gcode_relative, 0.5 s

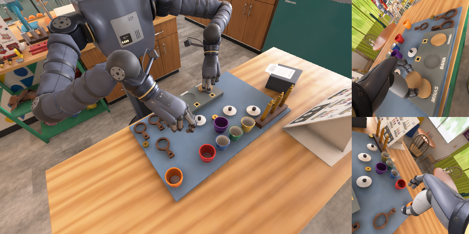R 609 -120 194, 0 0 -100, 87 50 0, 64, tips 15 7 124, 24 86 125, 6 86 125, -10 40 66, -21 39 59. L 458 159 78, 1 0 -100, -71 71 0, 50, tips 15 -10 124, 23 -75 125, 6 -75 125, -10 -42 56, -22 -42 51. Base. Camera 860 -269 589, -54 32 -78, 61 78 -10

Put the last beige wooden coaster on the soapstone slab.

T1 G91 G1 X0.0 Y0.0 Z0.0 A0.0 B0.0 C0.0 S64.4
T2 G91 G1 X-27.9 Y-70.2 Z-9.9 A-0.2 B-0.2 C-8.4 S35.3
